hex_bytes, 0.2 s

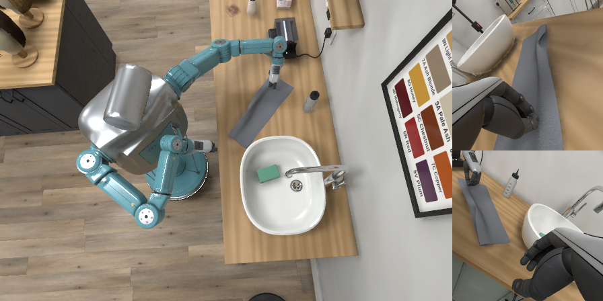R -137 1214 388, 2 99 13, 100 -2 -1, 25, tips 15 26 124, 21 66 125, 4 67 125. L 190 1358 786, 0 100 1, 6 -1 100, 0, tips 15 -43 123, 22 -51 125, 4 -48 125. Camera 2260, -4 95 30, 100 4 0

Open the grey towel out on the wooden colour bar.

800800800800800800BC6800800800800800800800800800880748800800800800FFF7F482B8197FC7E28107F67F7806
